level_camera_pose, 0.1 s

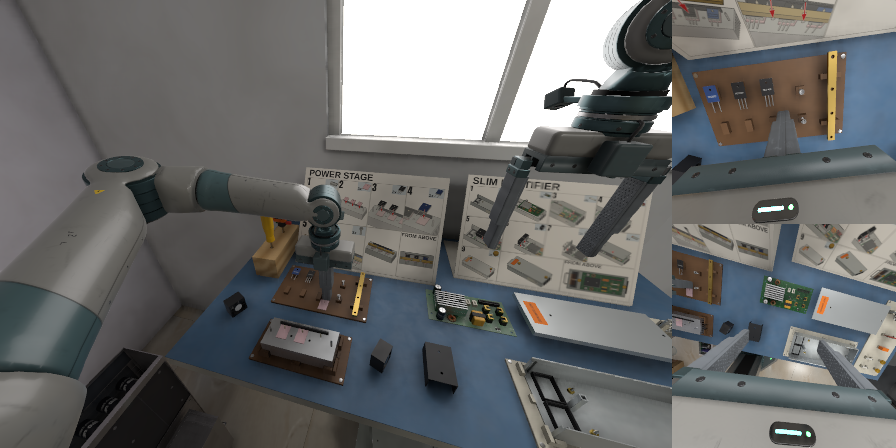R 320 210 285, 0 100 0, 99 0 -15, 128. L -24 465 403, 1 100 0, 98 -1 -22, 0. Base. Camera 483, 0 53 85, 100 0 0
R580553321500600500599500485128 L494616351501600500598499478000 B500500500

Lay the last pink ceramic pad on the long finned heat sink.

L494614349501600500598499478000
